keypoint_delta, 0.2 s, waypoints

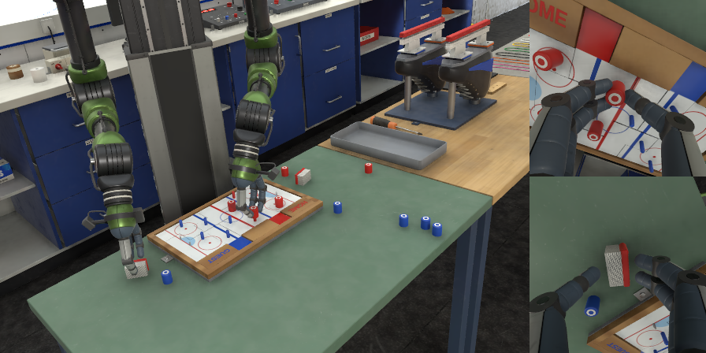R -368 653 918, 0 100 4, -14 -4 99, 40, tips 0 -29 145, 12 28 146, -12 28 147. L -98 638 1072, 3 100 8, -46 8 -88, 11, tips 0 14 144, 12 -15 146, -12 -12 146. Base. Camera 693, -5 46 89, 99 10 0

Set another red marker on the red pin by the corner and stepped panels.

R500506500501500496499500504t500500500i500501500m500500500 L500512500505499509495501491t500490496i500510496m500509496 B500500500
